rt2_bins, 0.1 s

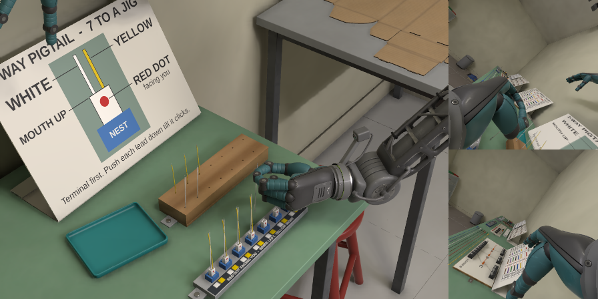R 517 -79 404, 40 7 -91, 90 16 41, 96, tips 15 -12 123, 21 106 124, 4 106 125, -13 107 122. L 244 141 138, 50 -87 -1, -85 -49 -21, 0, tips 17 -40 106, 20 -50 108, 7 -45 64, -10 -43 57. Base. Camera 830 818 941, -47 -61 -64, -79 62 -1

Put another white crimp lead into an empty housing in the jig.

0 128 128 128 128 128 128 0 128 128 128 128 128 128 128 128 128 128 128 128 127 130 128 128 134 130 255 128 128 128 128 128 128 128 128 128 128 128 128 128 128 128
